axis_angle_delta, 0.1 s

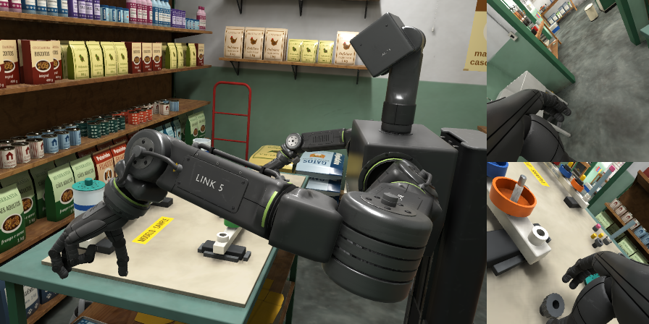R 361 -616 59, 0 0 -100, 99 15 0, 48, tips 13 9 104, 20 70 106, 5 70 106, -8 34 55, -18 33 50. L 529 408 265, 0 0 -100, -98 -21 0, 69, tips 13 2 105, 20 -80 105, 5 -80 105, -8 -33 55, -18 -33 50. Base. Camera 243 923 598, 14 -95 -28, -99 -16 5

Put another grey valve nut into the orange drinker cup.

right position: 0.0 0.0 -1.7; rotation: -0.93 -0.06 -0.38 0.1; gripper: 4.6; thumb: 0.0 -0.1 0.0; index: 0.0 0.0 -0.1; middle: 0.0 -0.1 0.0; ring: 0.0 0.0 0.1; little: 0.0 0.0 0.1
left position: 0.0 0.0 0.0; rotation: -0.97 0.25 0.02 0.1; gripper: 6.9; thumb: 0.0 -0.1 0.0; index: 0.0 0.0 0.0; middle: 0.0 0.0 0.0; ring: 0.0 -0.1 -0.1; little: 0.0 0.0 0.0
base: 0.0 0.0 0.0
